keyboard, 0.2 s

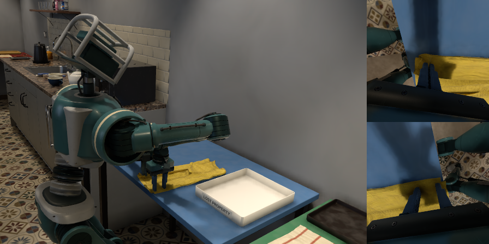R -68 691 1221, -1 100 1, -83 0 -56, 35. L -144 687 1331, -1 100 1, 96 1 29, 2. Base. Camera 1507, 2 31 95, 100 -5 0

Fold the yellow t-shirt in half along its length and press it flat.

L> d1 r2 s1 x1
